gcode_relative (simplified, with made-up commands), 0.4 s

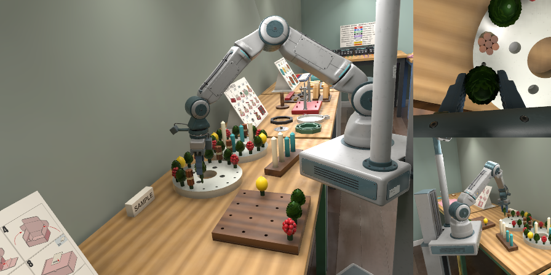R 365 504 114, 5 7 -100, 79 -61 0, 39. Base. Camera -549 968 559, 83 -46 -31, -52 -85 -12

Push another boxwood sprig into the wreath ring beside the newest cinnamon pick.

G91 G1 X1.2 Y-0.9 Z-8.0 A-0.1 B0.1 C0.2 S1.1
